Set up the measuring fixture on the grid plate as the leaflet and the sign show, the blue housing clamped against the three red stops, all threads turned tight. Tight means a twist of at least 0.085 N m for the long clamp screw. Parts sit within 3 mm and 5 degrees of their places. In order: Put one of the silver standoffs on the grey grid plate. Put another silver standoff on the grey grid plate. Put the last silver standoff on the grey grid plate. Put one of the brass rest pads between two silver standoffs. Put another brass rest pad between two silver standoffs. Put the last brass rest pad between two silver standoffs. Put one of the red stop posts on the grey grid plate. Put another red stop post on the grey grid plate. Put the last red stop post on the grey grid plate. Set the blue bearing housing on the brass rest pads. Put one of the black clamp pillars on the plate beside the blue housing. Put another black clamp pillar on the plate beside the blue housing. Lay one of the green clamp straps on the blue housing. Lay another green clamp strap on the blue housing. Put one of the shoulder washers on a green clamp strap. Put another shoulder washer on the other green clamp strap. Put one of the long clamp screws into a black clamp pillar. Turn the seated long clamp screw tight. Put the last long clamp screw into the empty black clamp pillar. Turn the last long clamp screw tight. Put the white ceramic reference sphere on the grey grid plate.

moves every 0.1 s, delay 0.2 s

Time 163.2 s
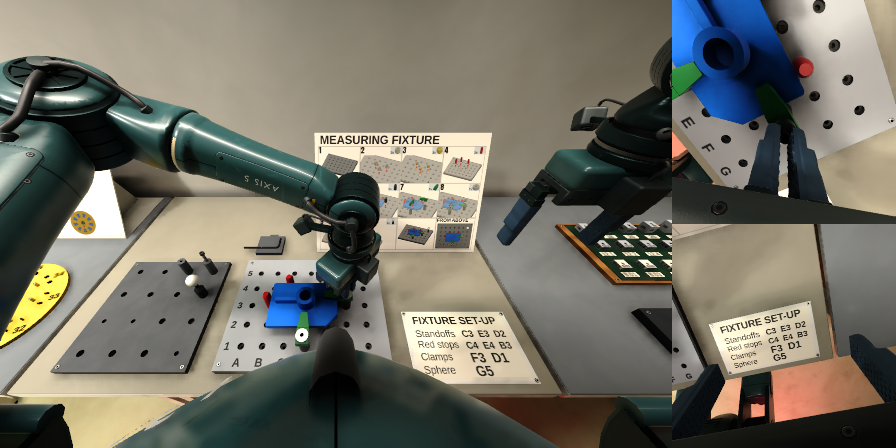C544 R576561306500600500600500501110e631529260 L505598308499600503572499570009e434520310 E500544

L500500500499556501500
L500500500499557501500e498505501
L500500500499557501500
L500500500500557501500
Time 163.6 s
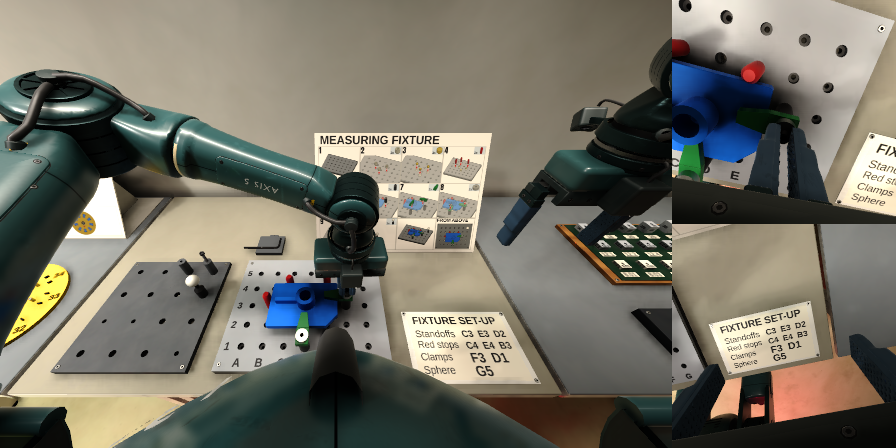C544 R576561306500600500600500501110e631529260 L505598308499600502600501494009e434522311 E500544

L500500500500557501500e500501500
L500500500500557501500
L500500500500554501510
L500500500500535501508
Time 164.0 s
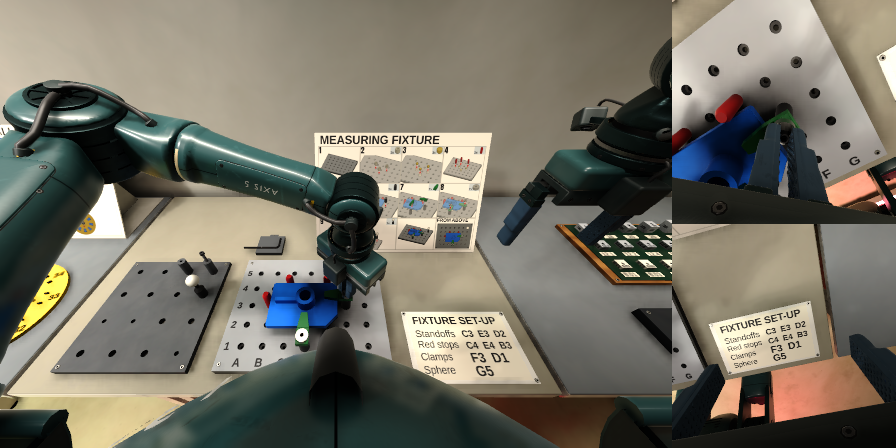C544 R576561306500600500600500501110e631529260 L505598308499600502563502422009e433524311 E500544

hold
L500500500500502500500
L500500500500496500500
L500500500500476499500
